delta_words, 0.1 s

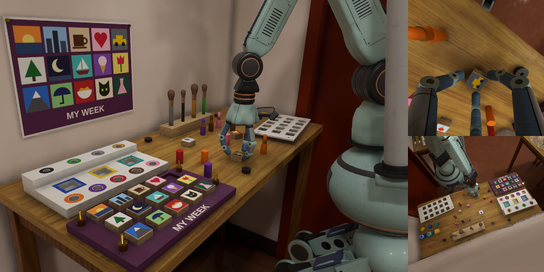R 120 341 857, 0 100 0, -53 -1 -85, 49, tips 0 -33 146, 28 16 146, -28 16 147. Base. Camera 370, 1 33 94, 100 -4 0

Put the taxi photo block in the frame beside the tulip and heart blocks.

R down 6 tipaway 0 close 1i500500500m500500500 B500500500
